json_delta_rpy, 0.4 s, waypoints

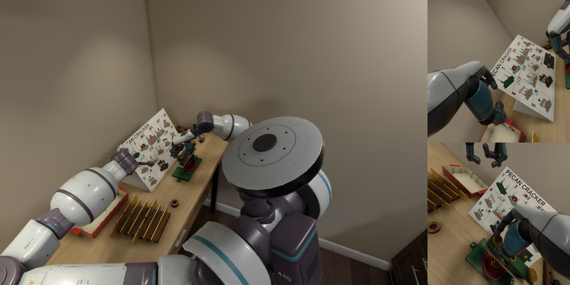R 668 -188 163, 2 0 -100, 80 61 2, 8, tips 14 38 153, 31 77 154, 9 56 87. L 731 80 233, 33 -7 -94, -84 43 -32, 23, tips 24 -28 133, 25 -89 136, 9 -54 93. Base. Camera -61 406 1011, 51 -59 -63, -73 -68 6

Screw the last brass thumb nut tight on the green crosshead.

{"right": {"position": {"x": -0.6, "y": 0.4, "z": 0.4}, "rotation": {"roll": -0.1, "pitch": 0.9, "yaw": 0.0}, "thumb": {"thumb_x": 8.4, "thumb_y": -3.1, "thumb_z": -0.1}, "index": {"index_x": -7.2, "index_y": 4.1, "index_z": -0.2}, "middle": {"middle_x": 0.0, "middle_y": 0.0, "middle_z": -0.8}}, "left": {"position": {"x": -0.2, "y": 0.1, "z": 0.2}, "rotation": {"roll": 0.0, "pitch": 0.1, "yaw": 0.3}, "thumb": {"thumb_x": 0.1, "thumb_y": -0.1, "thumb_z": 0.0}, "index": {"index_x": -0.2, "index_y": -0.8, "index_z": -0.1}, "middle": {"middle_x": 0.0, "middle_y": 0.2, "middle_z": -1.3}}, "base": {"forward": -0.4, "left": -0.3, "turn_left": 0.0}}
